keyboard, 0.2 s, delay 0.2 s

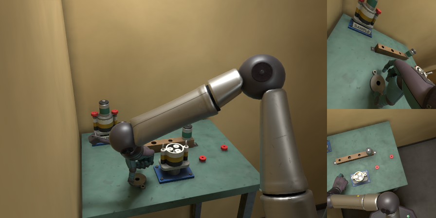R -75 558 677, 0 100 0, 25 0 97, 41, tips 15 9 117, 15 86 118, 6 43 74, -10 40 66, -22 39 59. Base. Camera 585, 1 43 90, 100 -2 0

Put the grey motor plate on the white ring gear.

> d1 f10 s1
